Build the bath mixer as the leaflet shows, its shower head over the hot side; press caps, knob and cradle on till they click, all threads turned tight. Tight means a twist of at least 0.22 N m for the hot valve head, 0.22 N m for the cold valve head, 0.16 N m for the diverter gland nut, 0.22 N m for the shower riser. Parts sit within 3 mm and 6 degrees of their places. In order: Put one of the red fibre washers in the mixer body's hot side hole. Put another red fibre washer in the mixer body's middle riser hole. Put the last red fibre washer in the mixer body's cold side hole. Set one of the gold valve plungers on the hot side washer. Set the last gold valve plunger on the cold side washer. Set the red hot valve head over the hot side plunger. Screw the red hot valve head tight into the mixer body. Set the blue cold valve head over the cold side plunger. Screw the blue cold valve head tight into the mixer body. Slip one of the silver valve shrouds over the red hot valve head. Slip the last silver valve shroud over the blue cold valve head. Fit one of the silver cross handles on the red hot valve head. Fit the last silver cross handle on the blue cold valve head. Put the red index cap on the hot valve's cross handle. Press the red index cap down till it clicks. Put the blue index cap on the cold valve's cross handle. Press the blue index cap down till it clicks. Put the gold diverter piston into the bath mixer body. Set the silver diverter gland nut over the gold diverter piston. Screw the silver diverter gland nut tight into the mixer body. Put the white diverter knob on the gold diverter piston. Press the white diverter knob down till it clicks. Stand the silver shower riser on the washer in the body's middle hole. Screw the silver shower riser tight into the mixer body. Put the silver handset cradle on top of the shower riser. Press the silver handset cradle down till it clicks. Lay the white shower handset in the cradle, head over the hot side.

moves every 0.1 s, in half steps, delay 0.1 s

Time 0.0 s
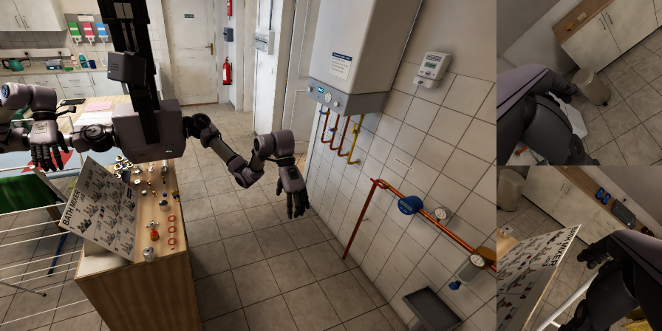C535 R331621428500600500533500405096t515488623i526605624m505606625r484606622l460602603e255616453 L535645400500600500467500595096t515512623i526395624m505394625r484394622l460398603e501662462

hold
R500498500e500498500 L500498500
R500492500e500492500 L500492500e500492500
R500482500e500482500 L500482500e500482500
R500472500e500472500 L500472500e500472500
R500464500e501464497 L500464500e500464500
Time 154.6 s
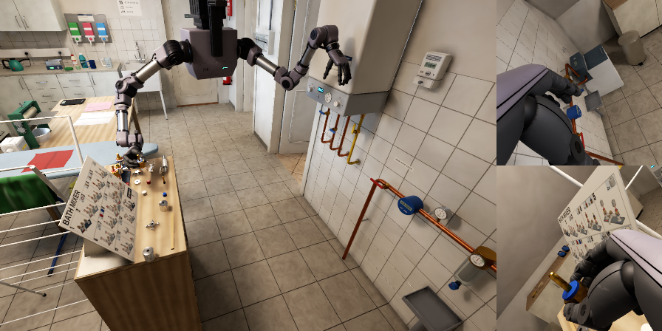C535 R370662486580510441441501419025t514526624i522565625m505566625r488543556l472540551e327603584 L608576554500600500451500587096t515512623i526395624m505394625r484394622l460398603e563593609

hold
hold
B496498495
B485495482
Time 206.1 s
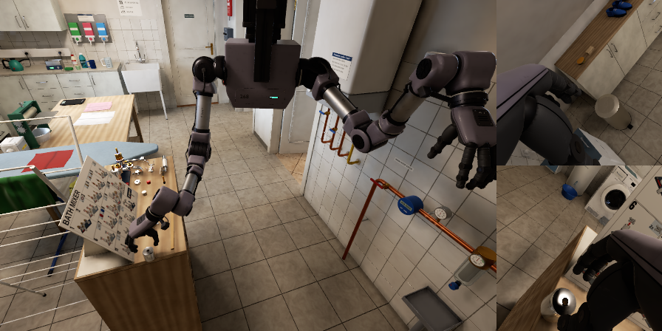C535 R406690387500600500405500468056t515511624i524582626m505582626r489540566l473538559e447639476 L616576360500600500502500600096t515512623i526395624m505394625r484394622l460398603e605593430

hold
hold
hold
R502518499
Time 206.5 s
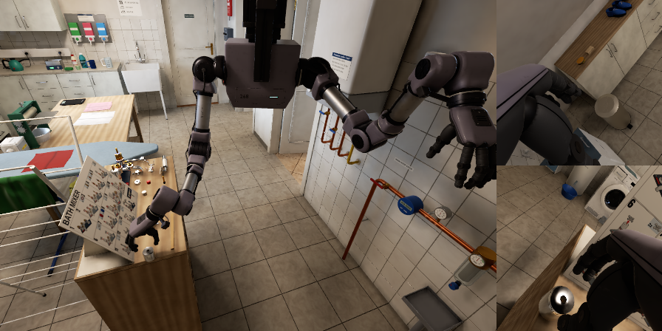C535 R406690388500600500405500468056t515511624i524582626m505582626r489540566l473538559e447639476 L616576360500600500502500600096t515512623i526395624m505394625r484394622l460398603e605593430

R503534497
R503542497
R503538497
R502532499
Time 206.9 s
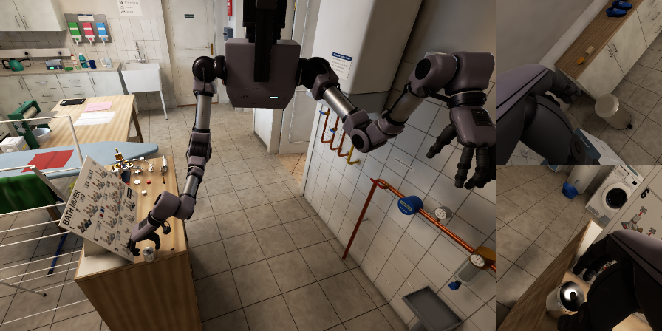C535 R406697387500600500405500468056t515511624i524582626m505582626r489540566l473538559e448639475 L616576360500600500502500600096t515512623i526395624m505394625r484394622l460398603e605593430

R502526500
R500514500
R500506500
hold
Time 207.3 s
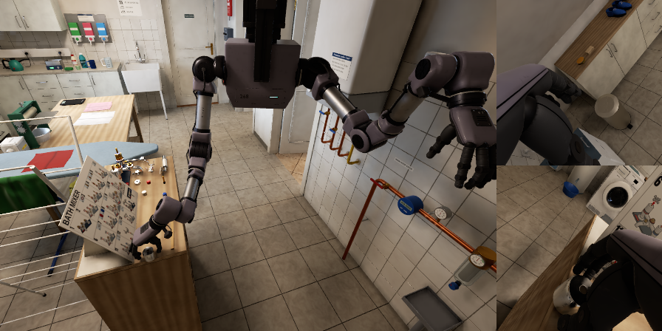C535 R407701387500600500405500468056t515511624i524582626m505582626r489540566l473538559e448639474 L616576360500600500502500600096t515512623i526395624m505394625r484394622l460398603e605593430

hold
Rt500502500i500498499m500498499
Rt500505500i500495499m500495499
Rt500505500m500495500
Rt500505500i500495500m500496500
Rt500504500i500496500m500496500
Rt500504500i500496500m500495500
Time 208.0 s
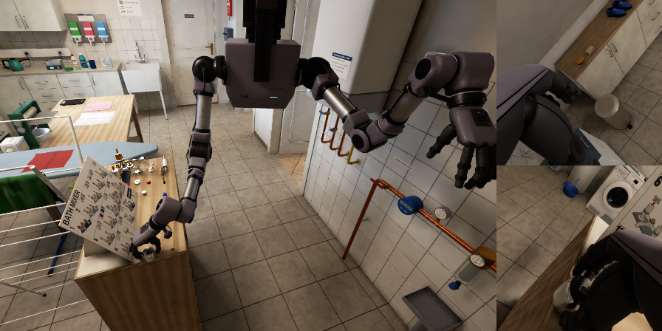C535 R407701387500600500405500468046t515516624i523577625m505577625r489540566l473538559e448639474 L616576360500600500502500600096t515512623i526395624m505394625r484394622l460398603e605593430

Rt500504500i500496500
Rt500504500i500496500m500496500
Rt500499500i500496500m500501500
Rt500504500i500499500m500498500
Rt500510499i500498500m500496499r500501498l500500498
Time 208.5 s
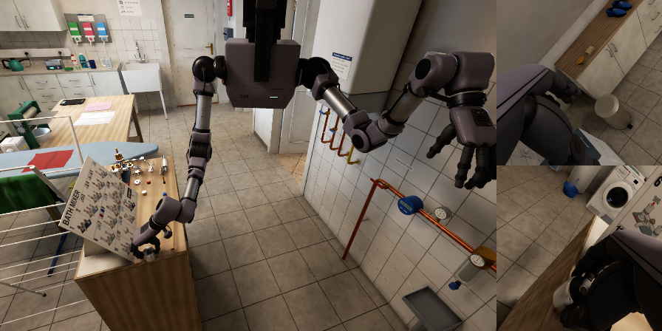C535 R407701387500600500405500468040t515518625i523572625m505574625r489540566l473538559e448639474 L616576360500600500502500600096t515512623i526395624m505394625r484394622l460398603e605593430

Rt501514497i500497499m500494498r500500497
R500498500t501510498m500495498l500500497
R500482500t501511498i500494499m500493498r500500497
R500464500r500500497l500500498
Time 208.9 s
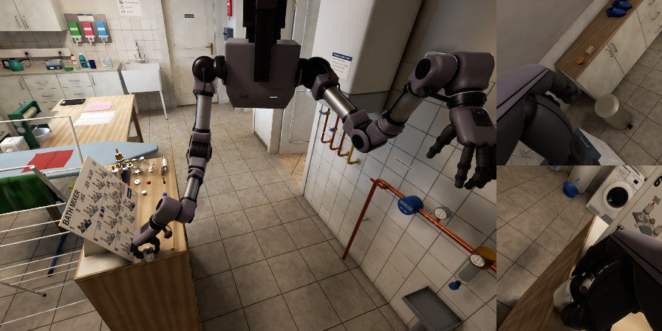C535 R407701387500600500405500468037t515521624i523573625m505573625r489540563l473538557e448639474 L616576360500600500502500600096t515512623i526395624m505394625r484394622l460398603e605593430

R498458500l500500498
R500462500t501512498r500500497l500500498
R500476500t501513498i500494499m500493499l500500498
Rt501515497m500492498r500501497l500501498
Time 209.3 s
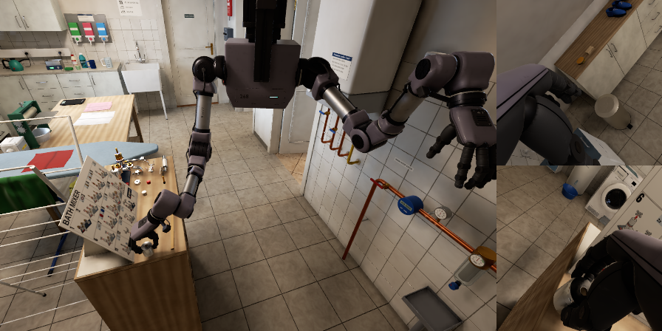C535 R407692387500600500405500468036t515521624i523571625m505573625r489540559l473538554e447639475 L616576360500600500502500600096t515512623i526395624m505394625r484394622l460398603e605593430

Rm500491498l500501498
Rr500501498l500501498
Rr500501498 B499500499
B493498495
Rr500501499l500501499 B482495487
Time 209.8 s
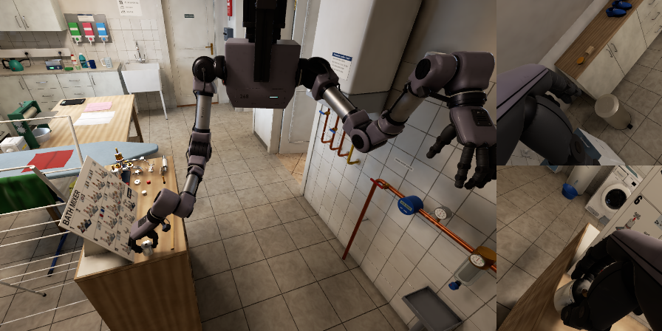C535 R406692387500600500405500468035t515521624i523570625m505573626r488542556l473539552e447639477 L616576360500600500502500600096t515512623i526395624m505394625r484394622l460398603e605593430

B470492477
B458490468
B448488460
B441486455
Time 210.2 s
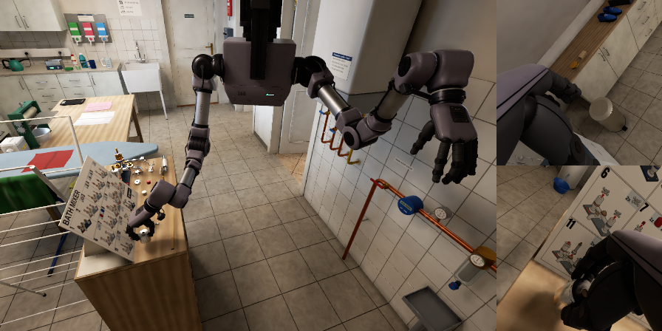C535 R397692404500600500404500474035t515521624i523570625m505573626r488542556l472540551e443639491 L604576365500600500508500600096t515512623i526395624m505394625r484394622l460398603e598593436

B438485452
B436485450
B437485451
B442486455
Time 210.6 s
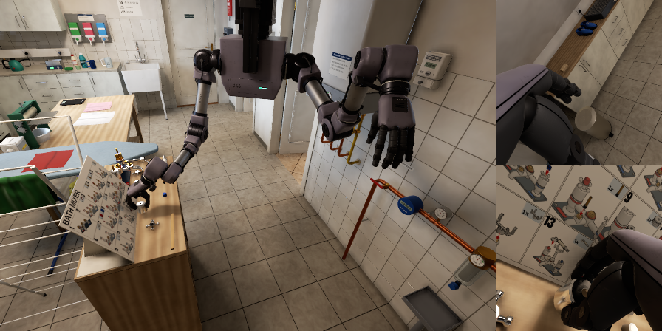C535 R376692454500600500401500489035t515521624i523570625m505573626r488542556l472540551e435639536 L575576383500600500524500597096t515512623i526395624m505394625r484394622l460398603e577593455

B450488461
B458490467
B469493476
B481496485
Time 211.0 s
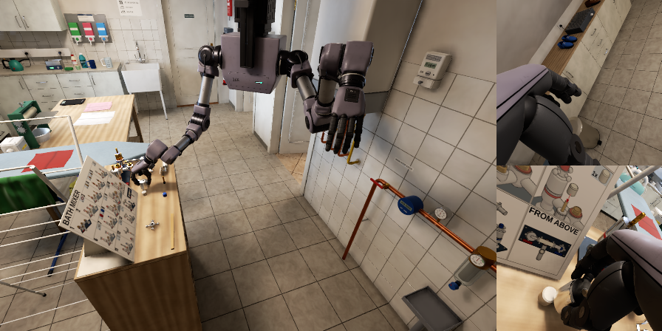C535 R367692490500600500400500500035t515521624i523570625m505573626r488542556l472540551e434639563 L556577397500600500534500594096t515512623i526395624m505394625r484394622l460398603e568593467

hold
hold
hold
hold
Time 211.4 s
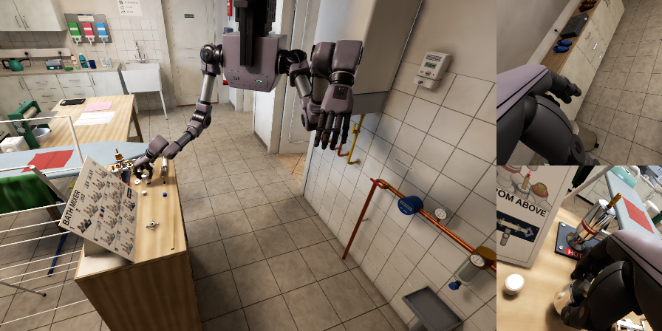C535 R366692495500600500400500502035t515521624i523570625m505573626r488542556l472540551e434639565 L554576399500600500536500593096t515512623i526395624m505394625r484394622l460398603e567593469

hold
hold
R483482514500506500500
R465464528500514500500
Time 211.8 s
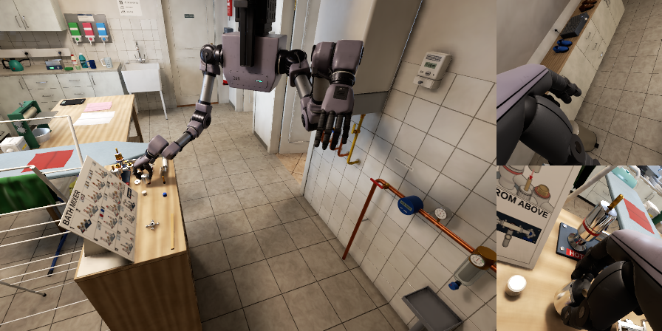C535 R366692495500600500400500502035t515521624i523570625m505573626r488542556l472540551e434639565 L554576399500600500536500593096t515512623i526395624m505394625r484394622l460398603e567593468

R442446542500522500500
R433440549500526500500
R425436556500530500500
R423438558502532500500
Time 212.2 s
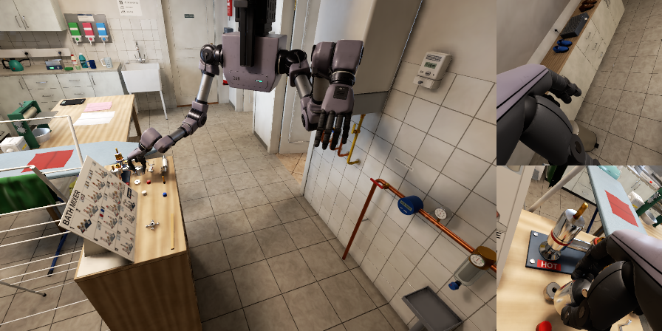C535 R356683503500600499401500516035t515521624i523570625m505573626r488542556l472540551e426637568 L554576399500600500536500593096t515512623i526395624m505394625r484394622l460398603e567593468

R422440560502532500500
R421446558500530500500
R420450560500532500500
R418454562502532500500
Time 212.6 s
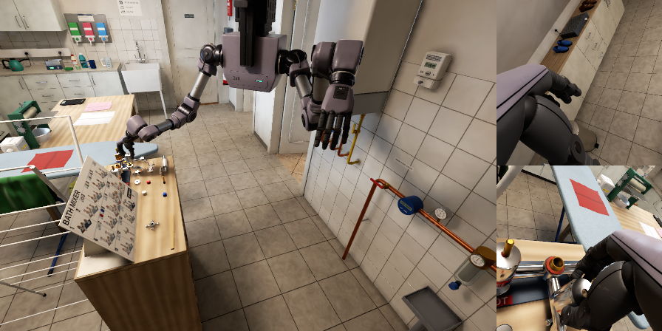C535 R337669517500600499409500541035t515521624i523570625m505573626r488542556l472540551e407630574 L554576399500600500536500593096t515512623i526395624m505394625r484394622l460398603e567593469

R418458562502532500500
R420462560500532502500
R435472551500528502500
R453480537502518500500
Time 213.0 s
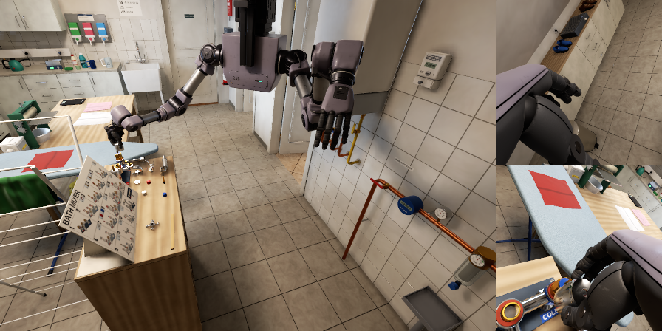C535 R320661530500600499421500561035t515521624i523570625m505573626r488542556l472540551e395621576 L554576399500600500536500593096t515512623i526395624m505394625r484394622l460398603e567593469

R476490519502510500500
hold
hold
hold
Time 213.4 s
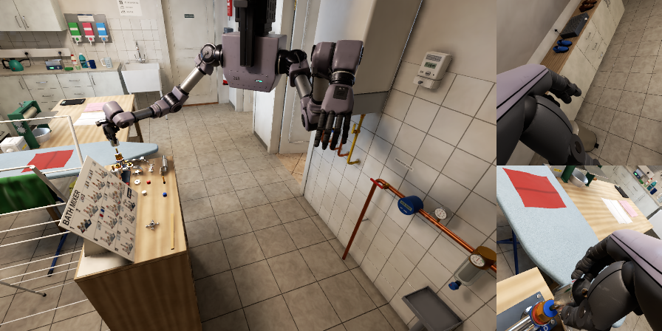C535 R316659533500600500425500566035t515521624i523570625m505573626r488542556l472540551e393619575 L554576399500600500536500593096t515512623i526395624m505394625r484394622l460398603e567593469

R500500500
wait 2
R502500498
hold
R500500498
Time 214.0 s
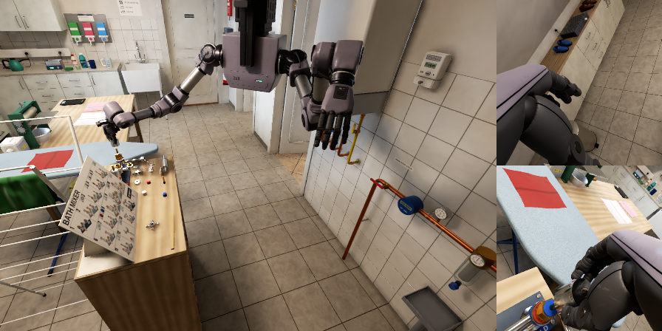C535 R316659533500600500425500566035t515521624i523570625m505573626r488542556l472540551e393620575 L554576399500600500536500593096t515512623i526395624m505394625r484394622l460398603e567593469

hold
hold
R496506498506500497500
R494512499514500497500
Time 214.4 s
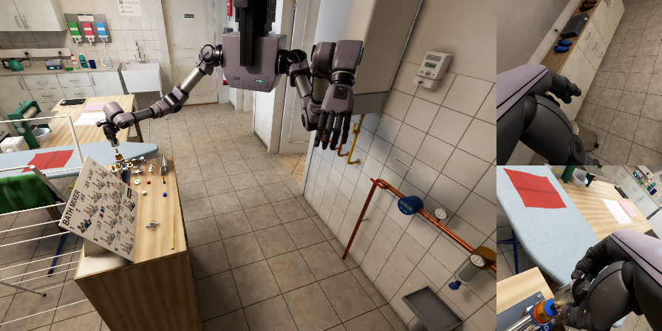C535 R316659533500600500425500566035t515521624i523570625m505573626r488542556l472540551e393619574 L554576399500600500536500593096t515512623i526395624m505394625r484394622l460398603e567593468

R496518496
R500524498
R500528502
R500528500t500513498m500490497r500501500l500501500
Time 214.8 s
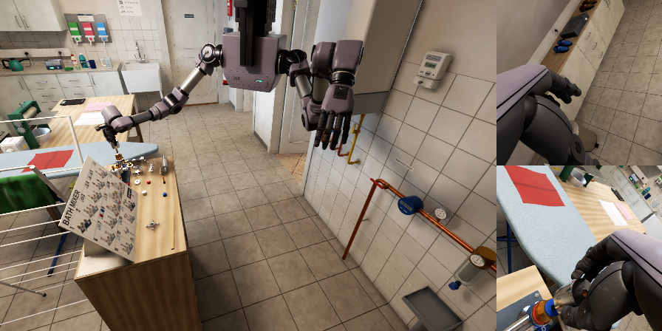C535 R315663533501600506425497566035t515521624i523570625m505573626r488542556l472540551e394619569 L554576399500600500536500593096t515512623i526395624m505394625r484394622l460398603e567593468

R500526500
R500524500
R500524500
R500526500
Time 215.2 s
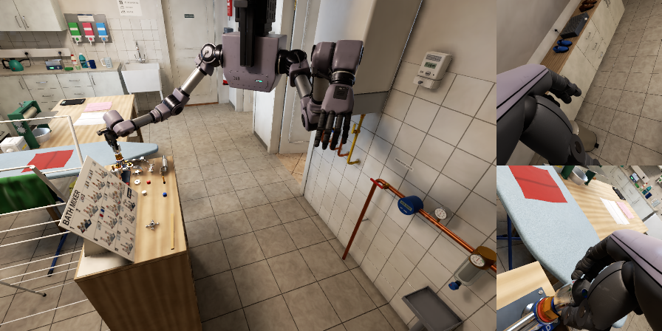C535 R315669533501600506425497566035t515521625i523570625m505573626r488543556l472541551e396620568 L554576399500600500536500593096t515512623i526395624m505394625r484394622l460398603e567593469

R500526500
R500524500
R500524500
R502526500
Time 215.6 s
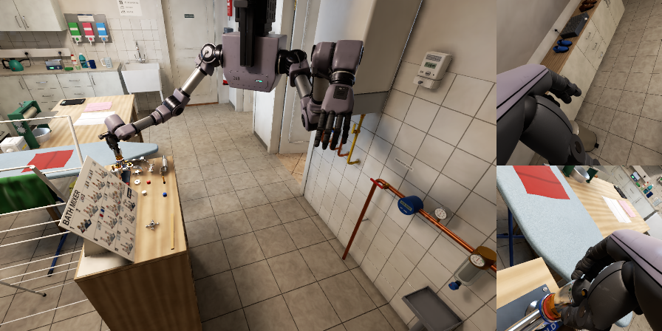C535 R315674533501600506425497566035t515521625i523570625m505573625r488543556l472541551e397621566 L554576399500600500536500593096t515512623i526395624m505394625r484394622l460398603e567593469

R500526500
R500526500
R500526502
R502522500
